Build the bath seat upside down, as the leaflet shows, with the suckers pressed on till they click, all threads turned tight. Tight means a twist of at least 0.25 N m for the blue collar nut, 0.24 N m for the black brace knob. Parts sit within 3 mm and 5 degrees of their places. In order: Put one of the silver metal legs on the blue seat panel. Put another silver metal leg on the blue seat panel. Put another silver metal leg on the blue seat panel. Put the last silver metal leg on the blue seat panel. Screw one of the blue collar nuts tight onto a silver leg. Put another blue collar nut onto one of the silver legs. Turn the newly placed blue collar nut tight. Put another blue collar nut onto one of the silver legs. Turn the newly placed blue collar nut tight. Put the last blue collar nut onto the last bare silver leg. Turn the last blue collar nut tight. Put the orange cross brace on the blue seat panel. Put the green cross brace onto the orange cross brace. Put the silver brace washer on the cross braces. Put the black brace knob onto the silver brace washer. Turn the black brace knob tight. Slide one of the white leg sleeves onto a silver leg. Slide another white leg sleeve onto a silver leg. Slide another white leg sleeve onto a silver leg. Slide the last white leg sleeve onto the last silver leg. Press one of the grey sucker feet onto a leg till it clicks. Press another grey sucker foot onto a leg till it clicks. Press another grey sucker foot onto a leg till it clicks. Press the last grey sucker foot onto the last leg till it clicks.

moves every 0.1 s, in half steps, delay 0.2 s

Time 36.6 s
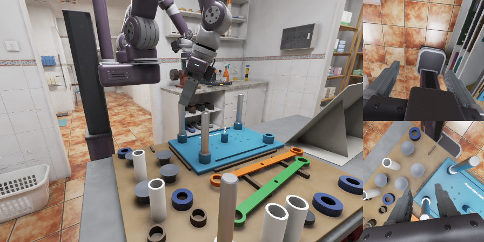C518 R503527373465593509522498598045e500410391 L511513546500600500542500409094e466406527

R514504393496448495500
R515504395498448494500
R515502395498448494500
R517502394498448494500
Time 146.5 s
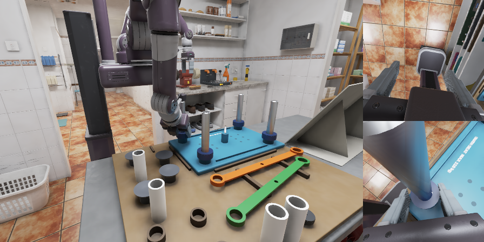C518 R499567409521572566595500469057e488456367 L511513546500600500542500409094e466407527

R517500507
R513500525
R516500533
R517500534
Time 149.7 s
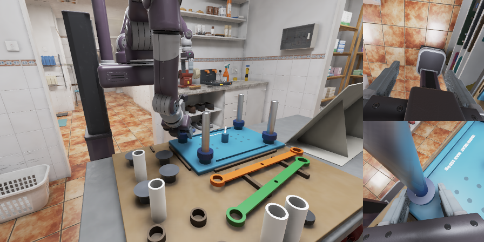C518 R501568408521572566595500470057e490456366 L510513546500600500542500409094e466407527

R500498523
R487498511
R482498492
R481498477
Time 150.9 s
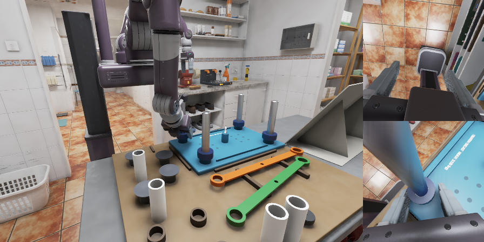C518 R501568408520572566595500470057e490456366 L510513546500600500542500409094e466407527

R500498523
R487498511
R482500492
R482498474
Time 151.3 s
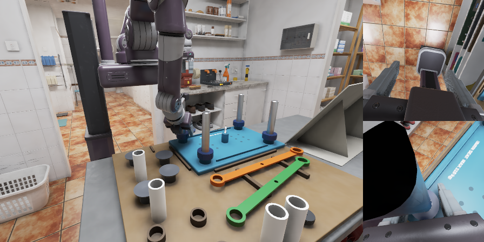C518 R502568414521572566595500470056e493456370 L510513546500600500542500409094e465407527

R482498468
R485498469
R498498477
R514498491
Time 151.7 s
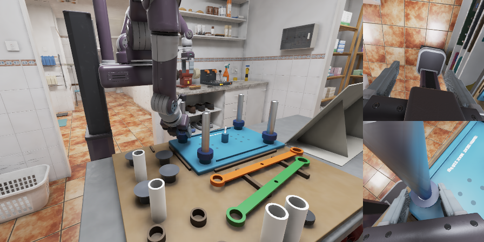C518 R499568408521572566595500469057e489456366 L511513546500600500542500409094e466407527

R517498511
R514500527
R515500535
R512498532
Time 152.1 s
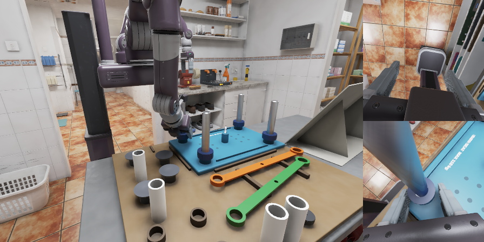C518 R501568408521572566595500470057e490456366 L510513546500600500542500409094e465407527

R499498522
R485498512
R481498494
R483498476
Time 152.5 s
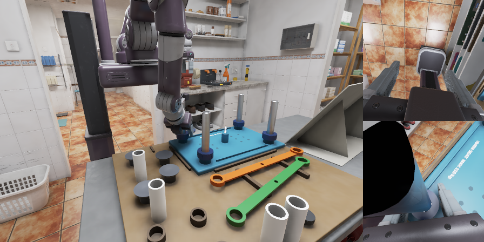C518 R502568414521572566595500470056e493456370 L510513546500600500542500409094e465407527

R483498466
R485498465
R499498473
R515500488
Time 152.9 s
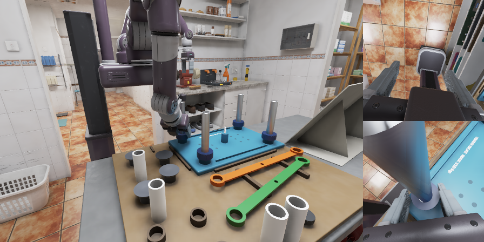C518 R499568409521572566595500470056e489456366 L511513546500600500542500409094e466407527

R519500510
R517498528
R515498537
R512500540
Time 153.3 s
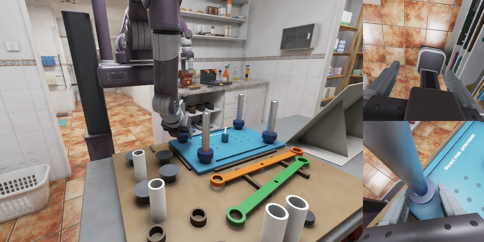C518 R501568408520572566595500470057e490456366 L510513546500600500542500409094e465407527

R500500530
R486500516
R480498492
R482498473
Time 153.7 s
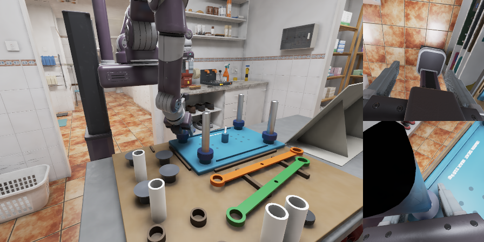C518 R502568414521572566595500470056e493456370 L511513546500600500542500409094e465407527

R483498464
R487498464
R501498474
R515500488
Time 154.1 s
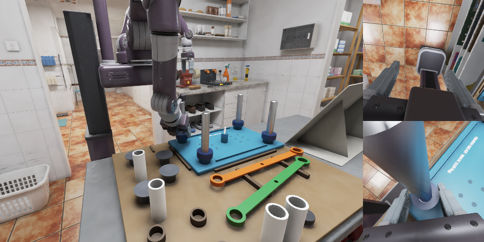C518 R499568409521572566595500470056e489456366 L511513546500600500542500409094e465407527

R518500508
R513500519
R504498518
R497500514
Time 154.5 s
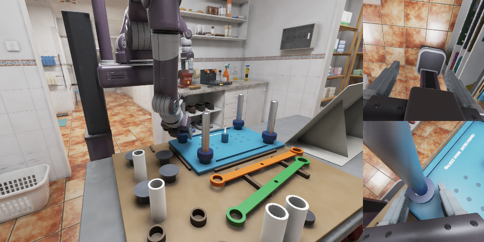C518 R500568407520572566595500470057e490456366 L510513546500600500542500409094e465407527

hold
R496498501
hold
hold
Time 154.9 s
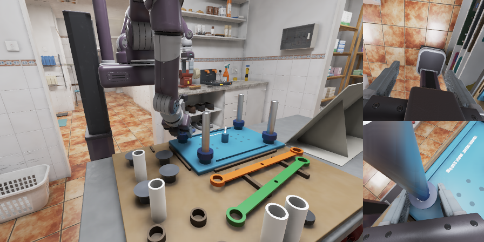C518 R501568409521572566595500470056e490456367 L511513546500600500542500409094e466407527

hold
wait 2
R499500503
hold
hold
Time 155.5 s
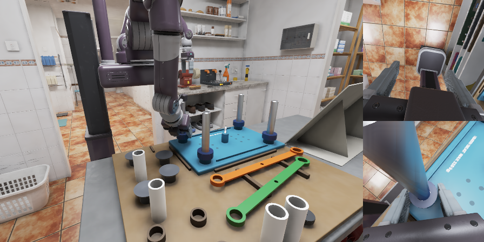C518 R500568409521572566595500470056e490456367 L510513546500600500542500409094e466407527

hold
R498498501500500500460
R498498501500500500460
R498498501500500500490
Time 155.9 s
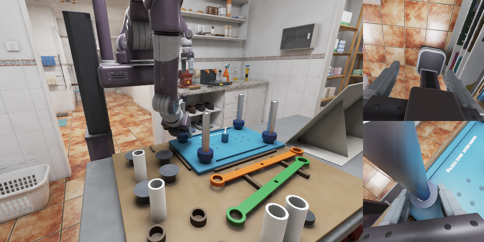C518 R500568409521572566595500470052e490456367 L510513546500600500542500409094e466407527

R498498501500500500490
R498498501500502500490
R498498501500506500500
R498498501500512500500
R498498501500514500500
R498498501500512500500
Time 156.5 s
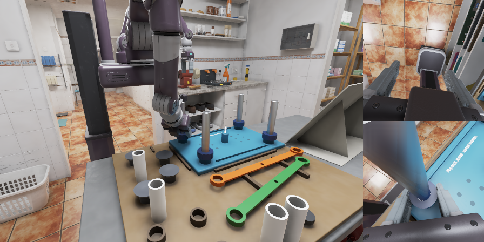C518 R500568409521572566595500469050e490456367 L510513546500600500542500409094e466407527

hold
hold
R498498501500504500516
hold
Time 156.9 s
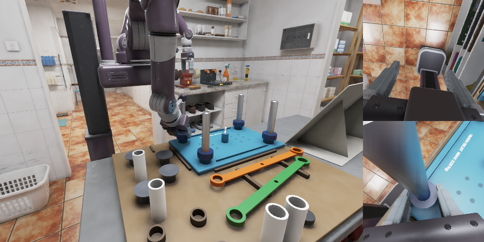C518 R500568409525572564593500464050e488456367 L510513546500600500542500409094e466407527

hold
hold
R497496499
R494484489
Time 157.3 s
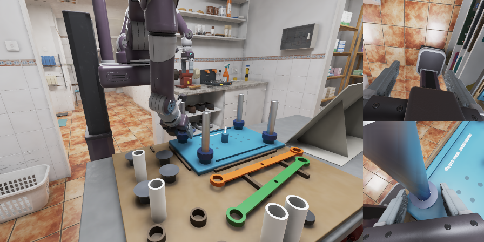C518 R500568409526572564593500463066e487456367 L510513546500600500542500409094e466407527

R489468476
R485446463
R482428457496502501500
R485420465480508509500
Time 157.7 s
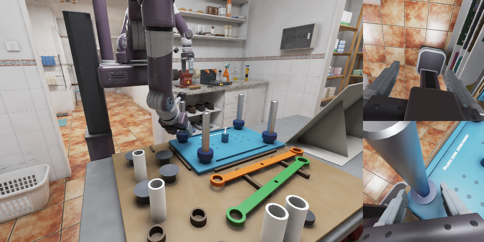C518 R499564407526572564593500462066e485453366 L511513546500600500542500409094e466407527

R490414478464514517500
R494410489458518519500
R501410496461518521500
R520420491467518520500
